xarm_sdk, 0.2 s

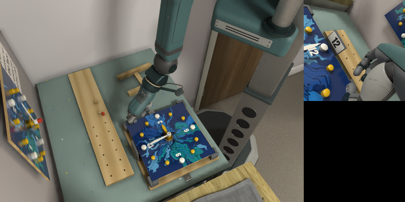R 208 500 84, 11 3 -99, 17 98 5, 9, tips 17 30 107, 18 65 108, 6 43 74. Base. Camera -119 861 840, 35 -48 -80, -81 -59 -1
arm.set_servo_cartesian([207.7, 500.4, 84.1, 177.3, 6.2, 169.9])
arm.set_gripper_position(78)
arm.move_thumb(17.4, 30.1, 106.8)
arm.move_index(17.8, 64.6, 108.1)
arm.move_middle(6.5, 43.3, 74.3)
base.move(0.0, 0.0, 0.0)

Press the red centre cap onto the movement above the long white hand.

arm.set_servo_cartesian([257.7, 507.6, 75.0, 177.2, 9.0, 168.4])
arm.set_gripper_position(76)
arm.move_thumb(17.4, 29.9, 106.8)
arm.move_index(17.0, 64.4, 108.0)
arm.move_middle(6.5, 43.3, 74.4)
